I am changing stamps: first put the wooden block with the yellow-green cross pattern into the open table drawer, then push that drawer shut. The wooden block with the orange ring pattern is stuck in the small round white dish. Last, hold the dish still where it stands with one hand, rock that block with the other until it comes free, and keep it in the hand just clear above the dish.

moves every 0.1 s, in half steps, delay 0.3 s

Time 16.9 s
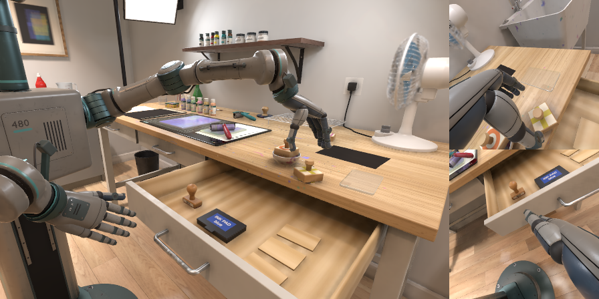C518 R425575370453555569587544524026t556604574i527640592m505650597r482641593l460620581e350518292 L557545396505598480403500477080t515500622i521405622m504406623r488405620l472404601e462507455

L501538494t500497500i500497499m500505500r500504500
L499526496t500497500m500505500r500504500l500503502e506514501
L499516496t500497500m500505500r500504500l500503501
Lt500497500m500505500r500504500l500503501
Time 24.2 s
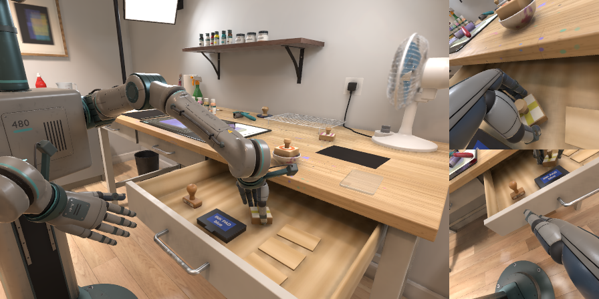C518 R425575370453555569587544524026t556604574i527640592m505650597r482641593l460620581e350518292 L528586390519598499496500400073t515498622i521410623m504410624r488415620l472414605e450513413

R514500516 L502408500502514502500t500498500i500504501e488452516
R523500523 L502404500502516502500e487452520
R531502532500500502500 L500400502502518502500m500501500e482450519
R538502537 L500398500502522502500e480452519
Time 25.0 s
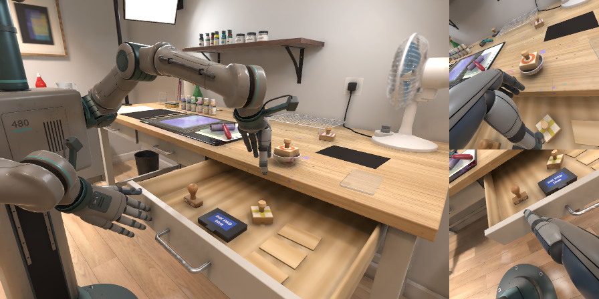C518 R434576379453555569587544524026t556604574i525639594m505650597r482641593l460620581e364516295 L528547390518598498475503403084t515502622i521404621m504403623r487402619l472404601e444494419

R571510573510500488500i504501498e575546528 L518486528503534504500
R573512574512500488500i505503496e574548534 L518494528503536504500
R573512574512500488500i505503496e573544542 L520496527503536504500
R571510573512500488500e567546547 L520496527502536502500
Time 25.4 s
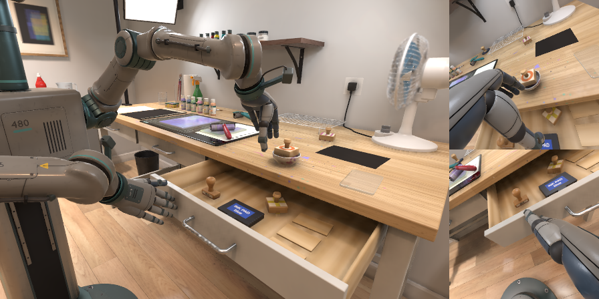C518 R449577393457553573589537526025t556604574i524637595m504650597r482641593l460620581e380523300 L531538394515599497453504412084t515502622i521404621m504403623r487402619l472404601e442486427

R573510572512500486500i504503496e562556550 L520496529502536502500e498488531
R573510570510502486500 L518496530502536502500e503486552
R573510570510502488500 L518494528502536502500e511486563
R569510571510500488500i502502497 L520496529502536502500e510492557
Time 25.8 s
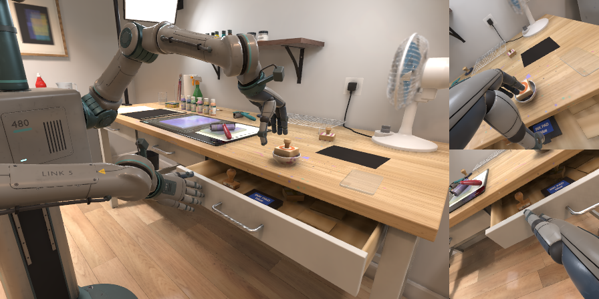C518 R465579409460550577592527530025t556604574i527639593m504649598r482641593l460620581e395534310 L535538400511599496431505428084t515502622i521404621m504403623r487402619l472404601e441482436

R562510564508500489500i502502497m502502498e538560565 L520498529503536504500e507500551
R549506550507502493500i499501500 L518496528503534504500e510504553
R538504537505502495500i498499502m503502498 L518496528502534502500e510506555
R528502528 L520496529502536502500e512510553
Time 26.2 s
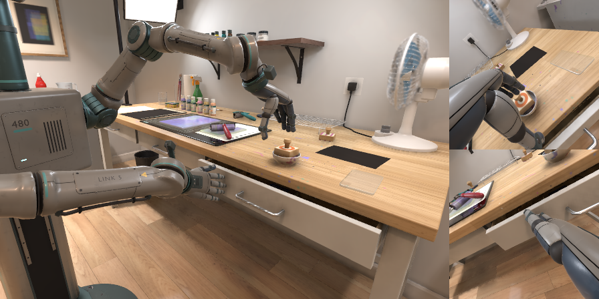C518 R480581424464547581593517531026t556604574i529641590m503649598r482641593l460620581e406544324 L539536407508600496413505450084t515502622i521404621m504403623r487402619l472404601e444480449

R521500523i498499501m503502497 L520496527505536503500e511516551
R516500516 L520496527505534503500
R509500509m504502497 L518496526503536504500
R505502507m504505493 L520496525503536504500
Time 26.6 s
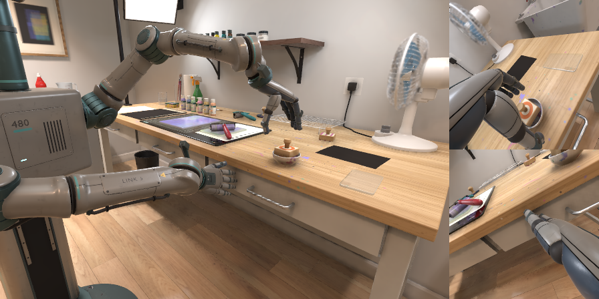C518 R487582431466546582594515531026t556604574i527640592m503649598r482641593l460620581e410547333 L543535413505600497403504476084t515502622i521404621m504403623r487402619l472404601e446483460

L523498531503536504500
Rm505506491 L520500529502534502500
L518500526502530502500
L515500520500524502500
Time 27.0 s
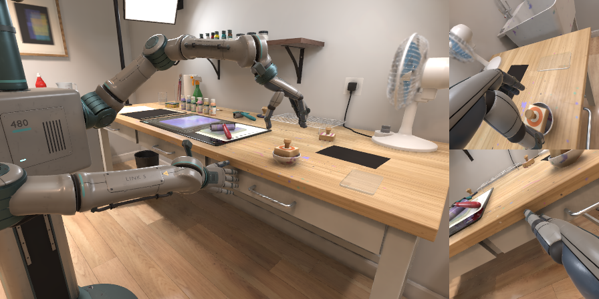C518 R488581431468546583595515529025t556604574i527640592m503646601r482641593l460620581e411547334 L547534418502600499400502503084t515502622i521404621m504403623r487402619l472404601e449488469

Rm505505493 L512500514500516502500
Rm506506493
Rm506507492 L503502504
Ri500499501m506508491 L502502502500500500500
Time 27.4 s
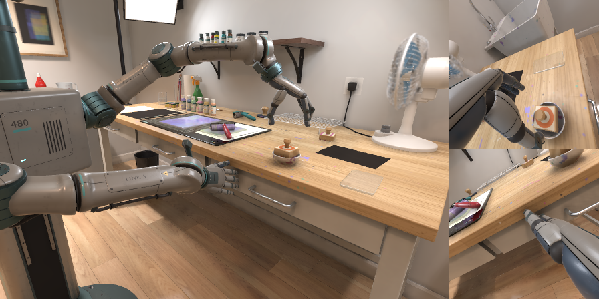C518 R488582432468546583595515529024t556604574i526640592m503646600r482641593l460620581e411547334 L550534423501600500402501522084t515502622i521404621m504403623r487402619l472404601e452492473

Ri500500501 L502502502
hold
hold
L502504502
Ri500501499m506508491 L504504501
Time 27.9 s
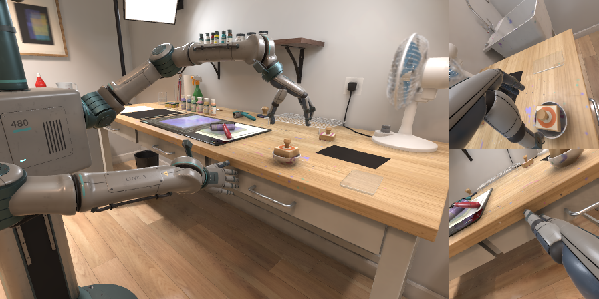C518 R488582432468546583595515529024t556604574i526640593m504646600r482641593l460620581e411547334 L550533423501600500402501522084t515502622i521404621m504403623r487402619l472404601e452493473

Ri500500499
hold
Rm507508489
Rm507510487
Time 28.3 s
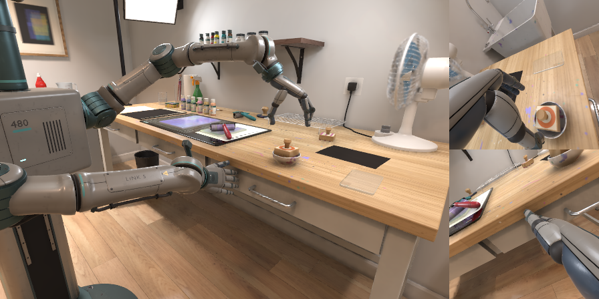C518 R488582431468546583595515529025t556604574i526640592m504646600r482641593l460620581e411547334 L550534423501600500402501522084t515502622i521404621m504403623r487402619l472404601e452493473

hold
Rm507511486e499518510
Rm507510485e500526512 L503504504
R500500500 Lt500489500i500510502m500511500r500511500l500508503
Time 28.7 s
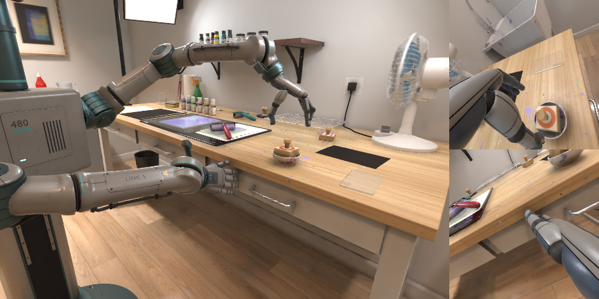C518 R488582432468546583595515529025t556604574i526640592m504647600r482641593l460620581e411547334 L550534423501600500402501522084t515502622i521404621m504403623r487402619l472404601e452493473

R491496491e492512489 Lt500492501i500514502m500502500l500509504
R476488475m506509485 Lt500498500i500508501m500502500r500503500l500501501
R458484458500496498500i500500501m502504494 Lt500498500m500505500r500503500l500501500
R456478450495498495500m495496506 Li500499500m500505500l500502501
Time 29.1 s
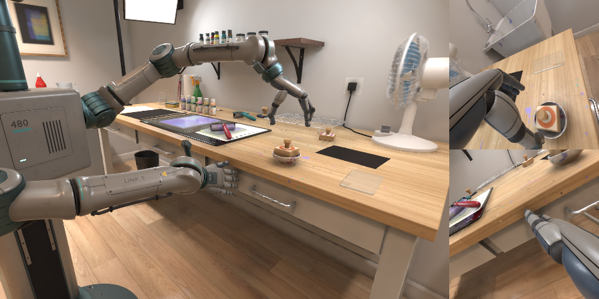C518 R487582431467546583594515529027t556604574i527640592m506651596r482641593l460620581e409550332 L550534423501600500402501522075t515498622i521408622m504408623r487407620l472407603e452493473

R468476458490500487500m494494510 Lt500497500l500503501
R486474472487504482500m495493510 L500502502t500496500m500503500l499500500
R503472481483506478500i500500499 Lt500488499i500507500m500504499r500501500l500501500
R512470488480506475500i500501499 L500502500t500498500i500499500m500502500
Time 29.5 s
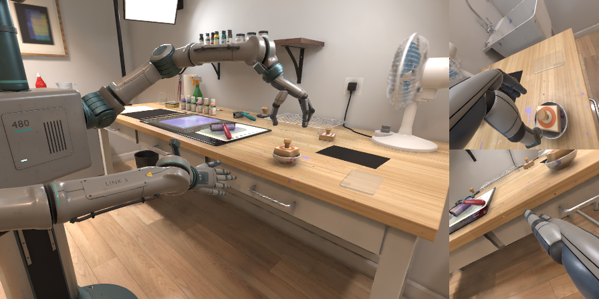C518 R479578422469549581595512529029t556604574i526640592m508655589r482641593l460620581e403547320 L550534423501600500402501522066t515494622i521414623m504412623r487412620l472411604e452493473

R515470492478506473500m500499501 Lt500494500i500503501m500502500
R515472492478508475500 L500502500t500504500i500496500m500499500l500501501
R515470492478508473500i500499501e499420504 L500502500t500503500m500499500
R513470492478506473500i501500500e497418510 L500502500
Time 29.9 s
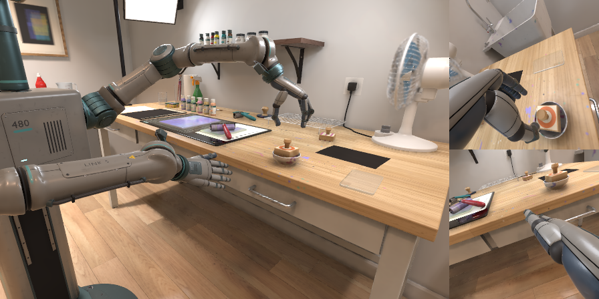C518 R481572419482564575597499524027t556604574i527641592m504650596r482641593l460620581e402535317 L550534423501600500402501522057t515487622i521416623m504415623r487413619l472412604e452493473

R515470492480506473500
R519476493480508473500i500499500 L500502500
R529486494480508475500i500499500e503460522
R544496498478508475500
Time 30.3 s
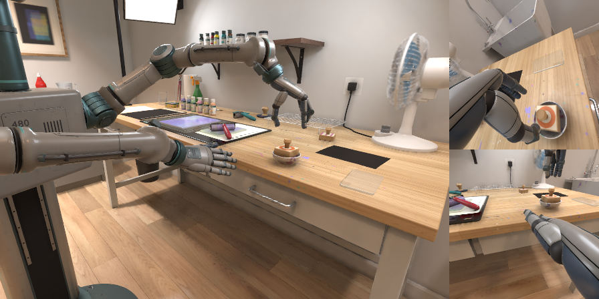C518 R485566416501577563596482520026t556604574i527641592m504650597r482641593l460620581e401518319 L550535423501600500402500522061t515490622i521414623m504414623r487413619l472413605e452493473

R561508501478508473500
R573516504480508473500i500500501
R579522503480508473500
R577522503480508473500
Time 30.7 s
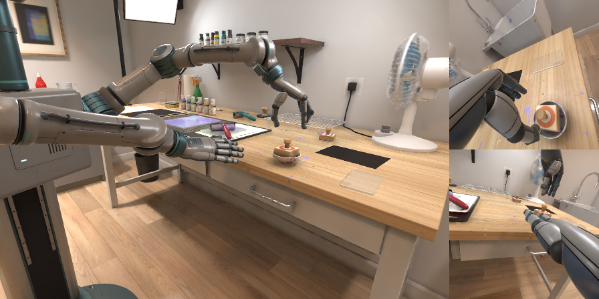C518 R493564415521584550592466519026t556604574i527640592m505650597r482641593l460620581e404515324 L550535423501600500402500522062t515491622i521414623m504414623r487413619l472413605e452493473

R575522503480510473500
R563518503482508476500i500500499
R547514501488506484500
R526510500493504491500
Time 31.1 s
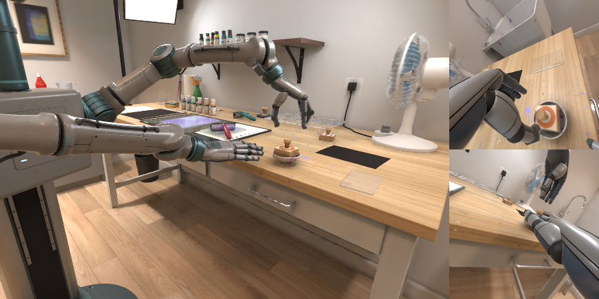C518 R511569415540585535585451520026t556604574i527640593m505650597r482641593l460620581e411524334 L551535423501600500402501522062t515491622i521414623m504414623r487413619l472413605e452493473

R512506500497502494500
Ri500500501
hold
Ri499500500
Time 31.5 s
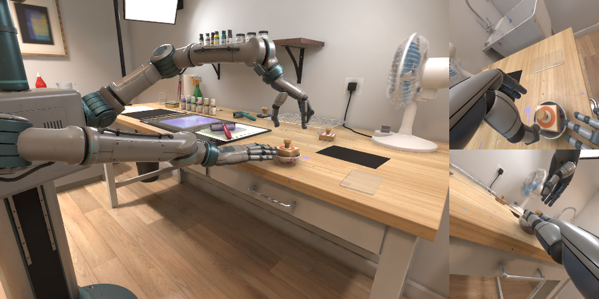C518 R520571415550583526580445522026t556604574i527640592m505650597r482641593l460620581e414528339 L551535423501600500402501522062t515491622i521414623m504414623r487413619l472413605e452493473

hold
hold
L498498500
Ri501500500
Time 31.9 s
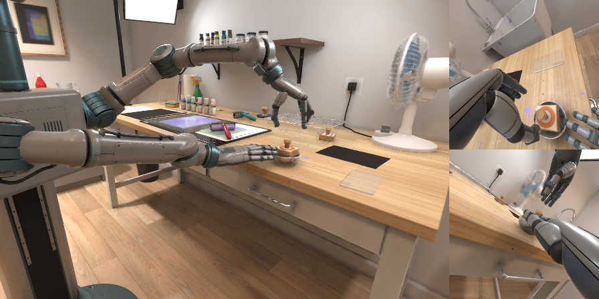C518 R520571415551582526580444522026t556604574i527640593m505650597r482641593l460620581e414528339 L550535423501600500402500522062t515491622i521414623m504414623r487413619l472413605e452493473

hold
hold
L500506498t500495500i500502500m500505500r500505500l500504501
R502502502 L498514498
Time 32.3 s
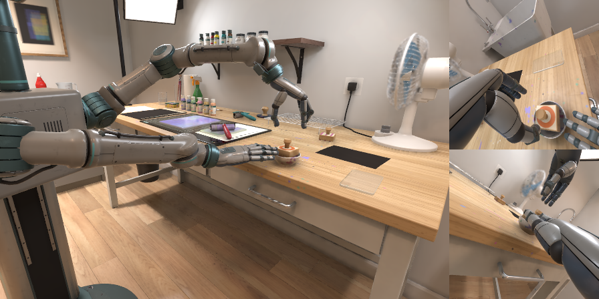C518 R520571415551582526580444521026t556604574i527640592m505650597r482641593l460620581e414528339 L550535423501600500402501522062t515491622i521414623m504414623r487413619l472413605e452493473

R505506503 L496526499m500505500r500505500l500504501
R505508505 L496536499i500502500m500505500r500505500
R505508505 L496544499t500499500i500503500m500505500r500505500e506510511
R507508503 L496546499t500499500m500505500r500505500l500501500e506514513
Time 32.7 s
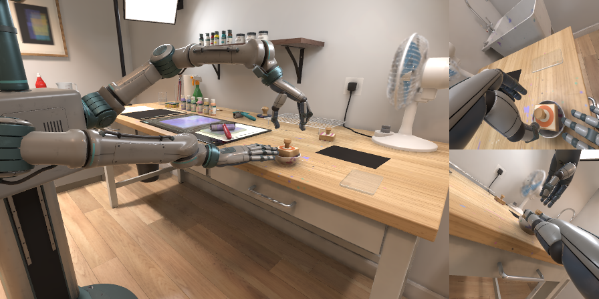C518 R521572415551582526580444521026t556604574i527640592m505650597r482641593l460620581e414529339 L550538423501600500402501522054t515486622i521416623m504418623r487418620l472417606e451493474

R507508503 L498540500t500498500i500502500m500505500r500505500l500497499
R502506502 L500530500t500497500i500502500m500505500r500505500
R500504502 L500518500t500497500i500502500m500505500r500505500l500495499
R500504500 L500510500t500497500i500502500m500505500r500505500l500495499
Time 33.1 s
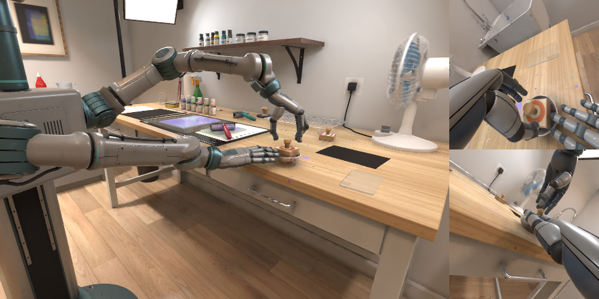C518 R522574416550582526580444521026t556604574i527640592m505650597r482641593l460620581e415530341 L549547423500600500402500522048t515485622i521419623m504424623r487424620l472418606e452495476

R500506500 Lt500497500i500502500m500505500r500505500l500495499
Lt500496500i500502500m500505500r500505500
R500502500 Lt500496500i500502500m500505500r500506500
Lt500496500i500502500m500505500r500505500
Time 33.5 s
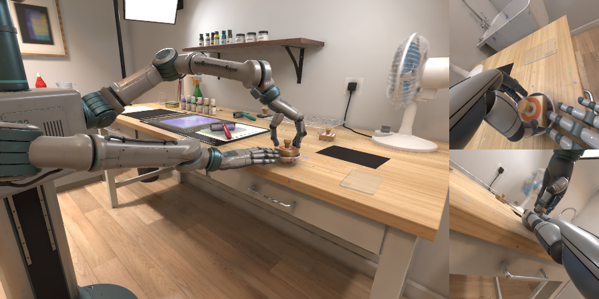C518 R522575416551582526580444522026t556604574i527640592m505650597r482641593l460620581e415531341 L549550423501600500402501522041t515481622i521421623m504431623r487430620l472411604e453496476

Rm500499501 Lt500495500i500503500m500505500r500506500
Rm500500501 Li500507500m500505500r500506500
Rm500499501 Lt499495500i500508500m500505500r500506500
Rm500500501 Lt499495500i500508500m500505500r500506500
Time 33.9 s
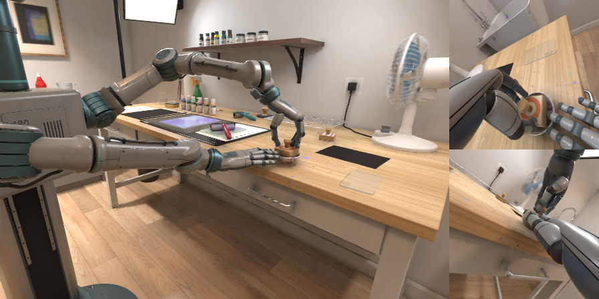C518 R522575416551582526580444521026t556604574i527640592m505650597r482641593l460620581e415531341 L549550423501600500402501522032t516477622i521423623m504437623r488436620l472410604e453496476

R500502500 Lt500495500i500508500m500505500r500506500
Lt500495500i500508499m500505500r500506500
Lt500495500i500507499m500505500
Rm500498502 Lt500495500i500506499m500500499
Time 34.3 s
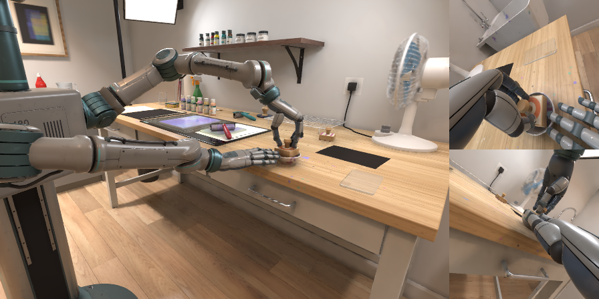C518 R522575416551582526580444521026t556604574i527640592m505650597r482641593l460620581e415532341 L549550423501600500402501522019t515471622i521433623m504443623r488444620l472410604e453496476

Lt500495500i500503500m500499500
Lt500499499i500498500m500502499r500499500
Rm499500500 Lt502486494i500505498m500506498l500501500
Lt503474487i499514496m501510496
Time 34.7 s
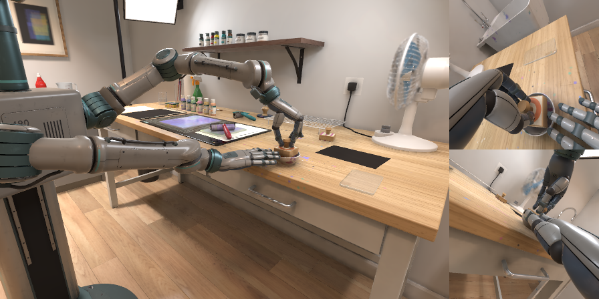C518 R522575416551582526580444521026t556604574i527640592m505650597r482641593l460620581e415532341 L549550423501600500402501522010t515467623i521439623m504444623r488448620l472410604e453496476

Lt504471486i499517495m501510496
Rm500499501 Lt502478490i499512496m501507497l500497499
Ll500496499
Rm501499501 Ll500496499
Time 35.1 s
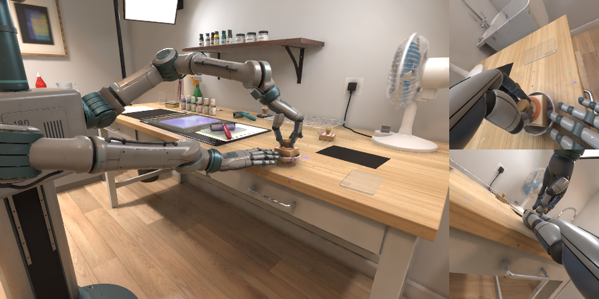C518 R522575416551582526580444521027t556604574i527640592m504650596r482641593l460620581e415532341 L549550423500600500402500522005t515464621i521440622m504447622r488447620l472411604e453496476

R500502500
R500504500e500510498 L500502500498500502500l500501500
R500508500 L502506500
R500512500m501498502 L502508502499500504500
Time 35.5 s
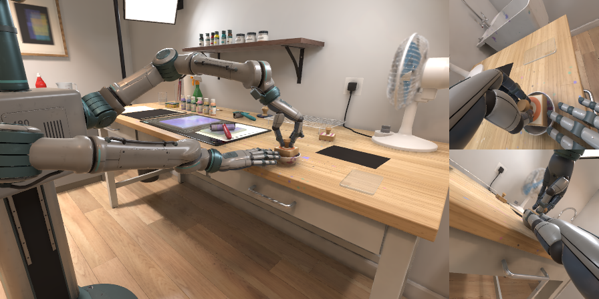C518 R522575416551582526580444521026t556604574i527640592m504650596r482641593l460620581e415532341 L549550423500600500402500522005t515464621i521440622m504447622r488447620l472407603e453496476

R500512500 L502510502497500505500t503475487i500513496m500507497l500497499
L499512506490500497500t504472485i499515495m501508496l500496498
Rm500497504 L496512513482500488500t504469483i499517494m501509496
R500506502 L496512513484500490500
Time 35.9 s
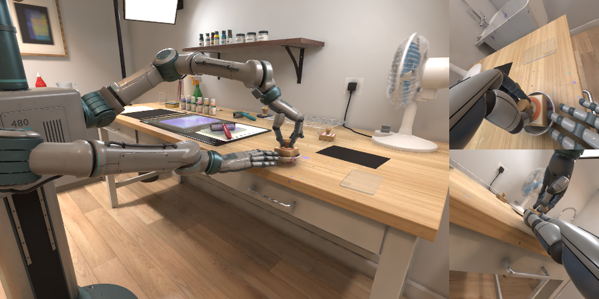C518 R522576416551582526580443521028t556604574i527640592m505653593r482641593l460620581e415534341 L549550423498600499403499522005t515464621i521441622m504448622r488447620l472408603e453497476

Rm500496505 Lm500508497l500496498
L506514497507500507500l500496498
Rm500495507 L511514490520500515500
R502506500m500495507 L510512488527500518500
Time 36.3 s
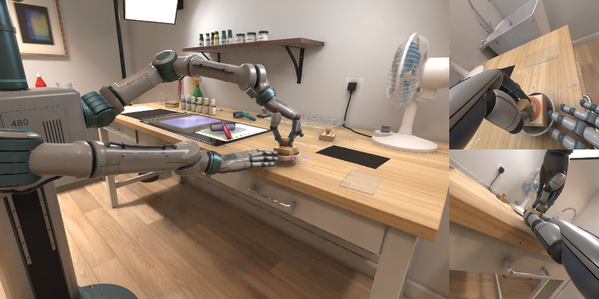C518 R522576416551582526579443521028t556604574i527640592m505653592r482641593l460620581e415534341 L549550424505599489403507522004t516463621i521440622m504449622r488447620l472404601e451497483

Rm500494508 L510512488525500517500
Rm500492510 L507510491516500510500
hold
Rm501491510 L501514506493500497500
